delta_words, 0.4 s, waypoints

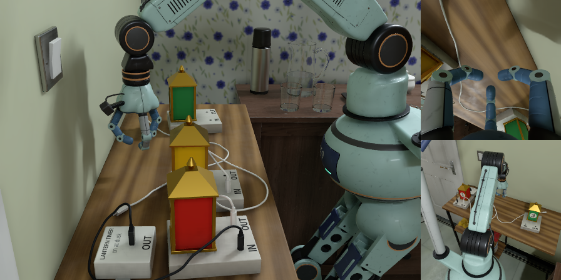R -160 418 928, -1 100 2, -41 -2 91, 28, tips 0 -23 133, 19 11 132, -19 11 133. Base. Camera 493, 0 40 92, 100 -1 0

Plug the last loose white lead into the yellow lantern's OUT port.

R left 4 down 19 near 56 cw 14 tipleft 1 open 1t500500500i500501500m500500499 B499500500
